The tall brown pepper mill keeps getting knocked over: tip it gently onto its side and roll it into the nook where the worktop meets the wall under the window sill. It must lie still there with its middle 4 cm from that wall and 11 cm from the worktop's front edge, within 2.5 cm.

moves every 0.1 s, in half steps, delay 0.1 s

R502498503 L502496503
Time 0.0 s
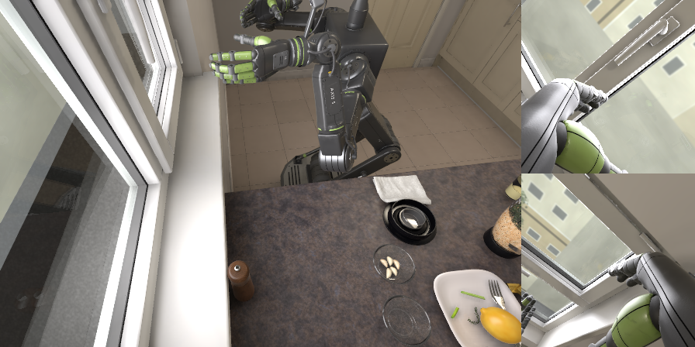C552 R497588480495506400400495505096t515488623i521606624m504606625r487607622l472604602e502631583 L479572394407501536536503593096t515512623i521394624m504394625r487393622l472396602e552642377

L501498502
L497498495499498498500
L488500484496496493500
L477504469496496489500
L468510456495494484500
L464516442492490479500
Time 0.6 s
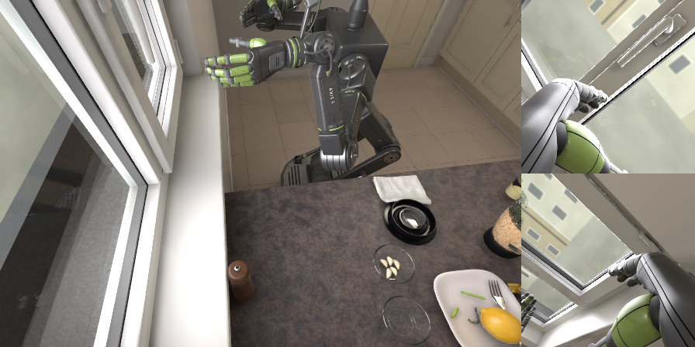C552 R497588480495506400400495505096t515488623i521606624m504606625r487607622l472604602e502631583 L475573390406506534534503594096t515512623i521394624m504394625r487393622l472396602e552640376

L461522425490488476500
L464528410491486473500
L469538395491482468500e512472493
L479548380492480466500e522466490
R504498502 L494556367492480466500e526470489
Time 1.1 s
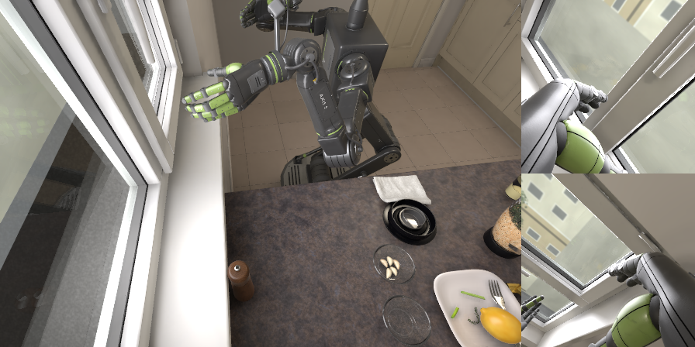C552 R497588480495506400400495505096t515488623i521606624m504606625r487607622l472604602e502631583 L465582367408532522524504597096t515512623i521394624m504394625r487393622l472396602e554634375

L513564359494478466500e524476490
L532568356496476465500e525478492
Re498498501 L549574358498476464500e527480494
L564576363499478466500e526482497
L576574375501480469500e524488498
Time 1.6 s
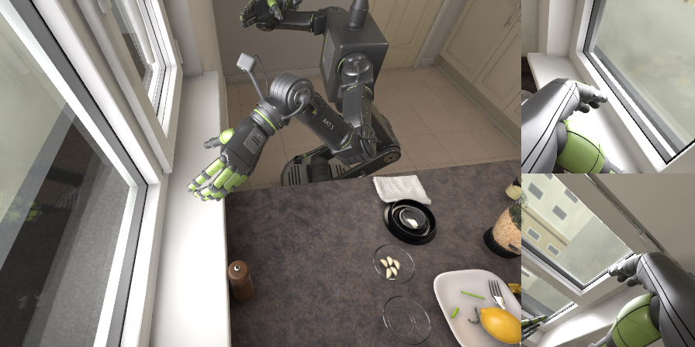C552 R497588480495506400400495505096t515488623i521606624m504606625r487607622l472604602e502631584 L470602329421561503506503600096t515512623i521394624m504394625r487393622l472396602e561627373

L581570393503480473500e524488498
L581564409504482475500e521492500
L576554428504486479500e516494500
L562542448503488485500
L545528467501492490500
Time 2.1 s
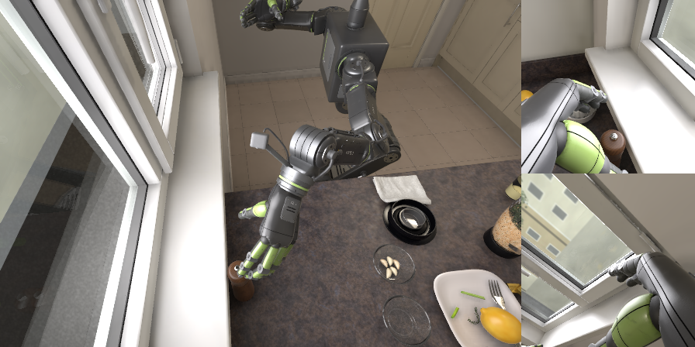C552 R497588480495506400400495505096t515488623i521606624m504606625r487607622l472604602e502631584 L491621300439579494491500600096t515512623i521394624m504394625r487393622l472396602e567624372

L526514485500496493500
L511504496
hold
hold
hold
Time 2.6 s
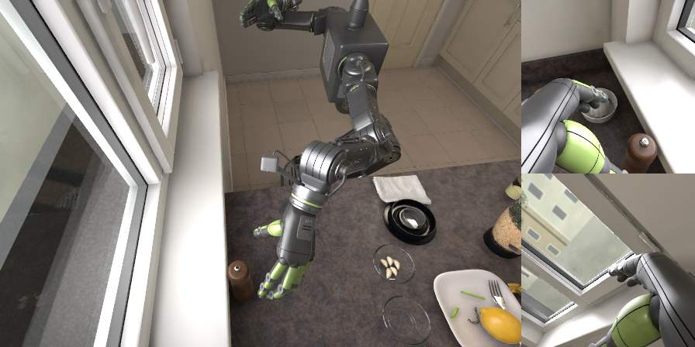C552 R497588480495506400400495505096t515488623i521606624m504606625r487607622l472604602e502631584 L497626294443582493487500599096t515512623i521394624m504394625r487393622l472396602e569624371

L502496503
L503494505
L504492507
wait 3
L495504503t500492501i500507501m500508500r500508500l500506503
L486514504t500489501i500512501m500512500r500512500l500509505
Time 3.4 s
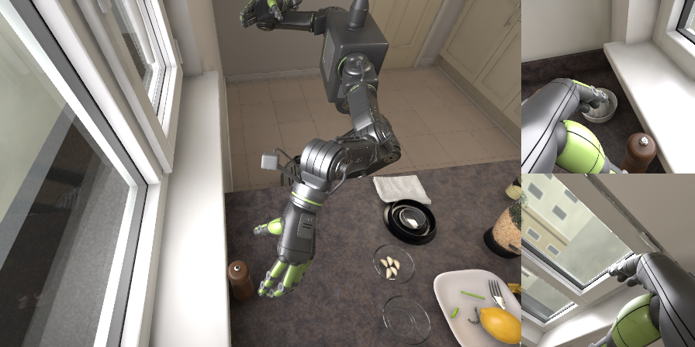C552 R497588480495506400400495505096t515488623i521606624m504606625r487607622l472604602e502631584 L497625295443582493487500599096t515512623i521394624m504394625r487393622l472396602e569624371

L477528504t500488501i500513501m500512500r500512500
L474536503t500488500i500512500m500512500r500512500l501506503
L473540502t500498500i500501500m500501500r500506500l501505502
L474540499501498502500t500487500i500506500m500503500r500506500l501507502
L474538499t500495500m500505500r500504500l500503501
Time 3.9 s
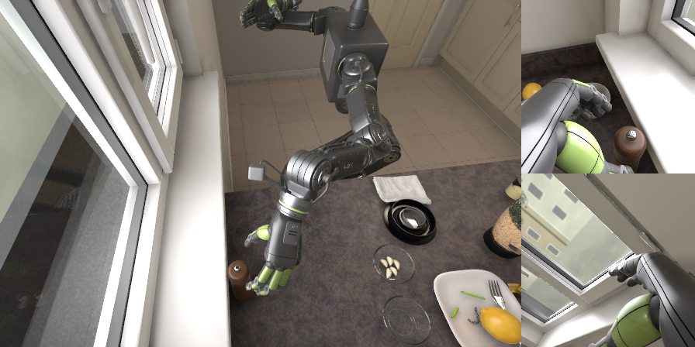C552 R497588480495506400400495505096t515488623i521606624m504606625r487607622l472604602e502631584 L491634295443582493487500599071t515496624i521411626m504409625r488410622l472406607e568625372

L477534500i500504500m500505500r500504500l500504501
L482524501i500502500m500505500
L489514502t500487499i500506500
L497504502t499500500i500499500m500501500
Lt500502500i500499500m500501500
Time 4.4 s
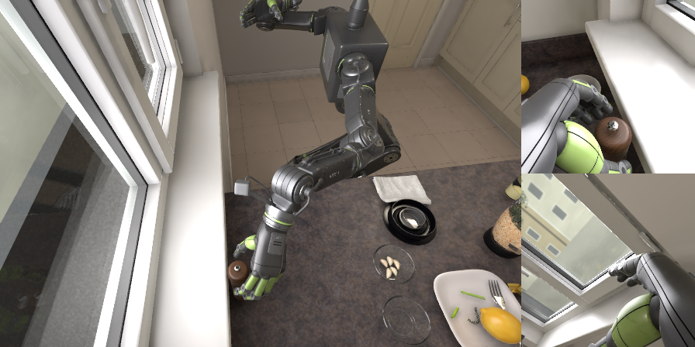C552 R497588480495506400400495505096t515488623i521606624m504606625r487607622l472604602e502631584 L485643294443582493486499599060t515489624i521415626m504414625r488414622l473412609e564628372

Li500498500
hold
Lt500494500i500505500m500506500r500506500l500506500
Lt500488500i500511500m500512500r500512500l500512500
Lt500488500i500511500m500512500r500512500
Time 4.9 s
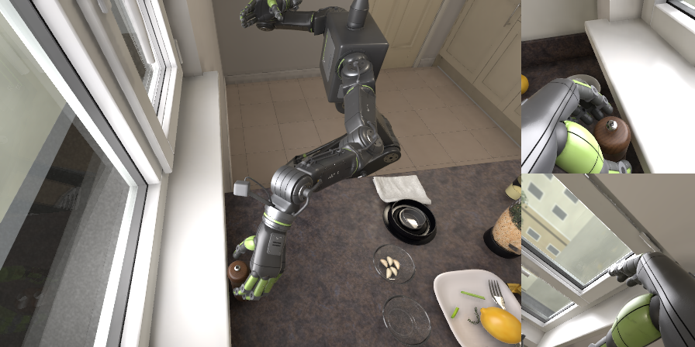C552 R497588480495506400400495505096t515488623i521606624m504606625r487607622l472604602e502631584 L485643294443582492486500599059t515490624i521416626m504416625r488415622l473414609e564628372

Lt500498500i500501500m500501500r500505500l500504500
Lt500495499i500501499m500500499r500503500l500502500
Lt501489498i500503499m500501499
Lt501487498i500506499m500503499
Lt501487498i500508499m500505499r500502500l500502500
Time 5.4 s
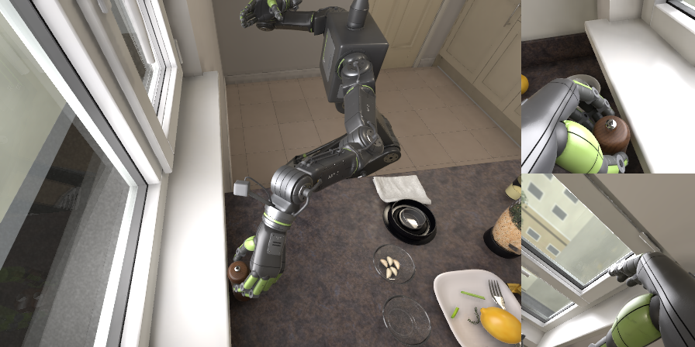C552 R497588480495506400400495505096t515488623i521606624m504606625r487607622l472604602e502631584 L485643294443582492486500599042t515481624i521423625m504423625r488427622l473424609e564628372

Li500509499m500506499r500502500l500503500
Lr500502500
Lt500487498
L505496504r500501500
L508496507500502500500
L515496510500506500500
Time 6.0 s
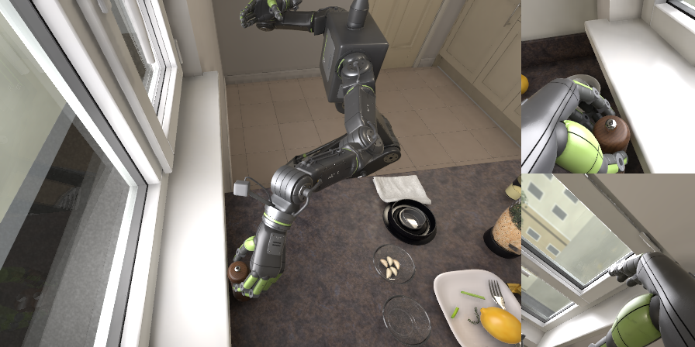C552 R497588480495506400400495505096t515488623i521606624m504606625r487607622l472604602e502631584 L485643294443582492486499599041t515480624i521424625m504424625r488429622l473427609e564628372

L523496516500510500500
L532496523500516500500
L536496526500522500500
L537496527500524500500
L537498527500526500500
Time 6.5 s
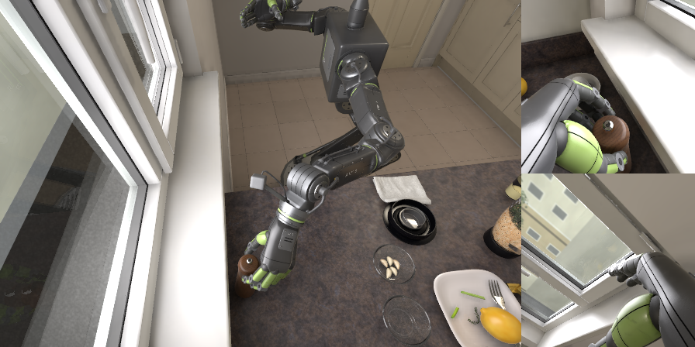C552 R497588480495506400400495505096t515488623i521606624m504606625r487607622l472604602e502631584 L491643299442582499498500600041t515480624i522424625m504424625r488430622l473427609e577623371

L537498527500526500500
L537498527500528500500
L537498527500530500500
L537498527502530499500t502487497i499507499
L537498527502530499500
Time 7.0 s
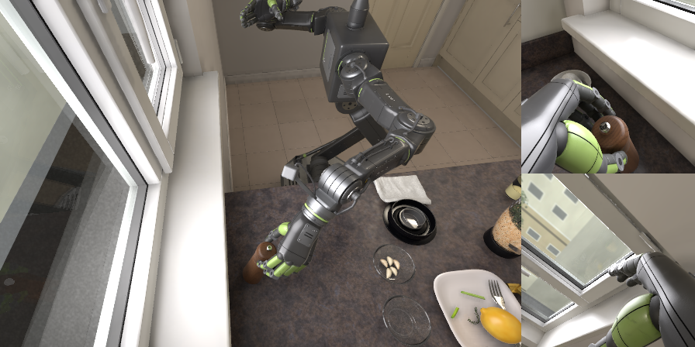C552 R497588480495506400400495505096t515488623i521606624m504606625r487607622l472604602e502631584 L501643306444582513523501597040t514480624i522425625m504424625r488430622l473427609e592616373

L536496526500532500500
L536496526500532500500
L534498527500532500500
L531498526500530500500
L523498519500524500500
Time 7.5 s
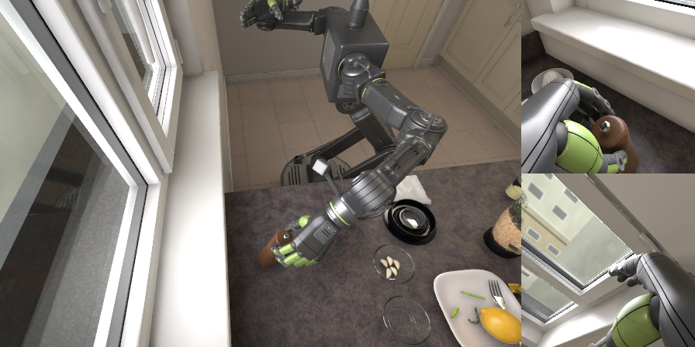C552 R497588480495506400400495505096t515488623i521606624m504606625r487607622l472604602e502631584 L510643313450582529550501587040t515480624i521424625m504424625r488430622l473427609e600617374

L514498513501514497500
L507498508501508497500
hold
L501498502500500500500
hold
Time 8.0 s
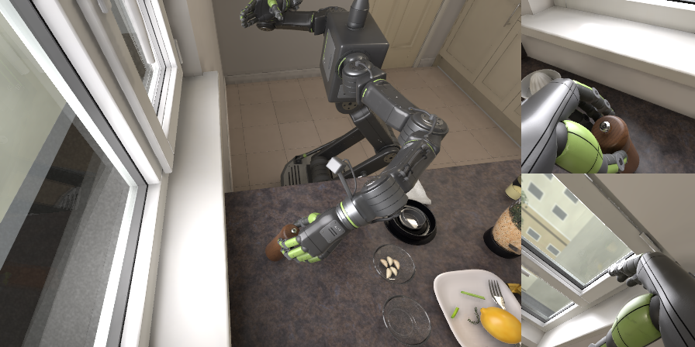C552 R497588480495506400400495505096t515488623i521606624m504606625r487607622l472604602e502631584 L514642316454582535561500579040t515480624i521424625m504424625r488430622l473427609e601618374

L499498503
L496498505498504497500
L492498507497510495500
L486498512492518491500
L482498517488524486500
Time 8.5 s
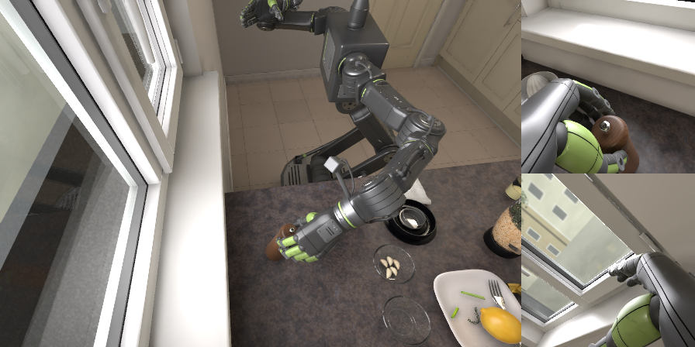C552 R497588480495506400400495505096t515488623i521606624m504606625r487607622l472604602e502631584 L513642317458583536565500576040t516480624i521424625m504424625r488430622l473427609e599619374

L480498521486528485500
L480498525485530486500
L481498527483530487500
L483498531481528488500
L481496534479524487500t499488498m501506499
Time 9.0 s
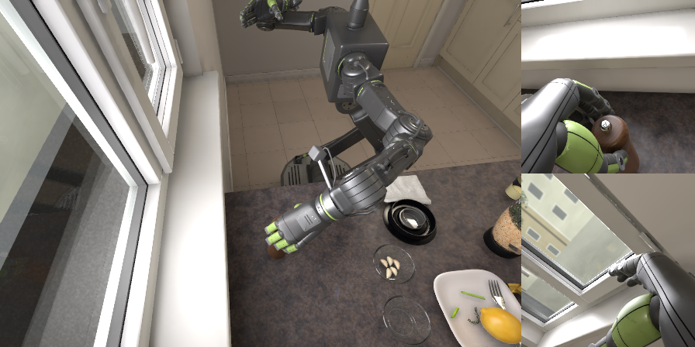C552 R497588480495506400400495505096t515488623i521606624m504606625r487607622l472604602e502631584 L508643322478592531583500556040t516479624i521424625m504424625r488430622l473427609e590619372

L480494537475522485500
L480496542473522486500
L481498543472520488500
L484500544472518488500
L488502546470518488500
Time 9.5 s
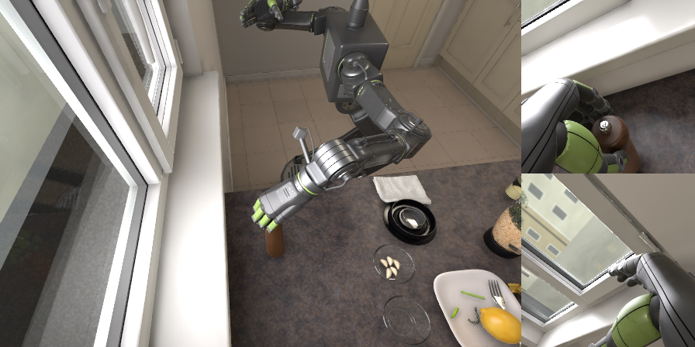C552 R497588480495506400400495505096t515488623i521606624m504606625r487607622l472604602e502631584 L504643332495599511592500538040t516480624i521424625m504424625r488430622l473427609e589619372

L489506548471516489500
L491508549469516490500
L495512547467514491500
L496516549468514493500
L498524557468514493500
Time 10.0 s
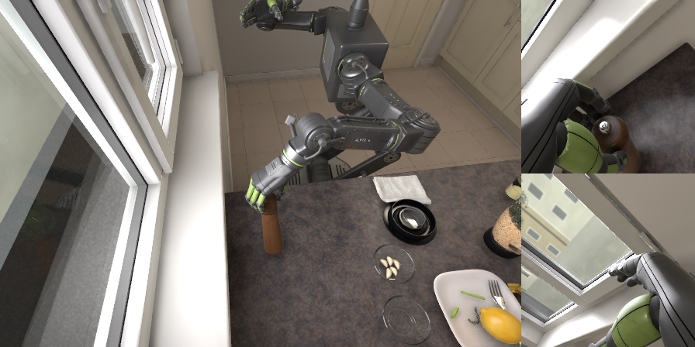C552 R497588480495506400400495505096t515488623i521606624m504606625r487607622l472604602e502631584 L501646343504598481597500524040t515480624i521424625m504424625r488430622l473427609e594616373

L497532562468514493500
L497542559466512494500e506494503
L496550553466508494500
L495554542467506496500
L496554533470504496500
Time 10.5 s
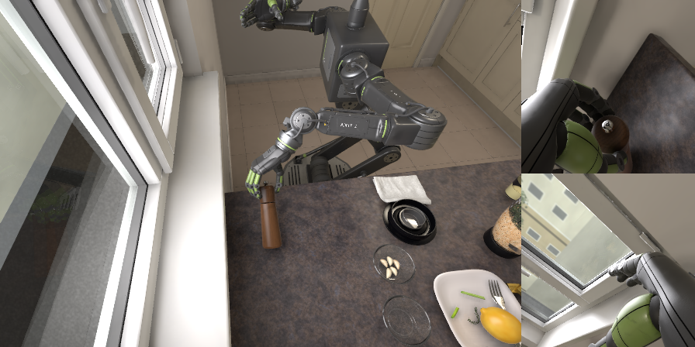C552 R497588480495506400400495505096t515488623i521606624m504606625r487607622l472604602e502631584 L500657356507587451599500514040t515480624i521424625m504424625r488430622l473427609e597613374

L498550524473504497500
L498544517477502497500
L500536512482502497500
L499530510485502497500
L501526509486500499500
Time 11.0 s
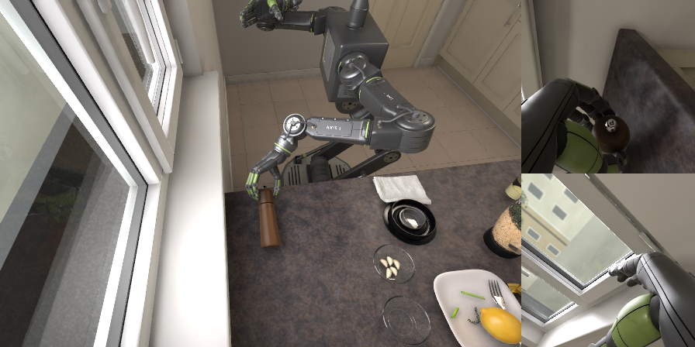C552 R497588480495506400400495505096t515488623i521606624m504606625r487607622l472604602e502631584 L500669360508574433599500511041t515480624i521425625m504424625r488430622l473427609e592615373

L501524506488500500500
L501518506490500499500
L500512504
L500504504497500499500
hold
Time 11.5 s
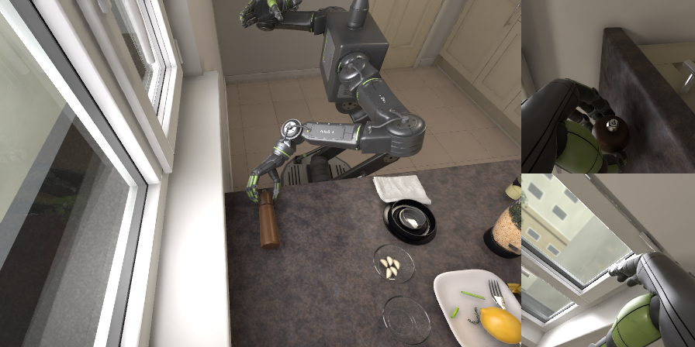C552 R497588480495506400400495505096t515488623i521606624m504606625r487607622l472604602e502631584 L499675361508567426599500511041t515480624i521424625m504424625r488430622l473427609e587617372

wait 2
L503500501
L503504501
L501508502
L501508502
L501508502
